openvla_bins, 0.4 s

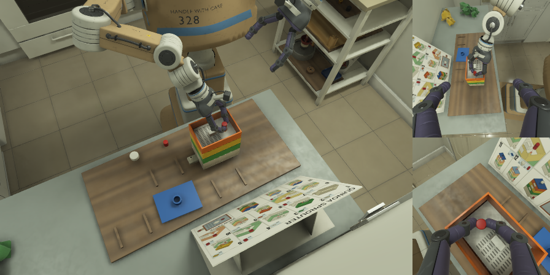R 58 -43 963, 50 55 67, -30 83 -47, 12, tips 0 -15 145, 0 13 145. L 148 -231 800, -59 62 52, -43 -78 45, 112, tips 0 65 146, 0 -64 147. Base. Camera 988, -1 -49 -87

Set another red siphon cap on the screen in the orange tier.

128 131 135 128 128 128 0 128 128 128 128 128 128 128 128 128 128 128 128 227 128 128 128 128 128 128 128 128 128
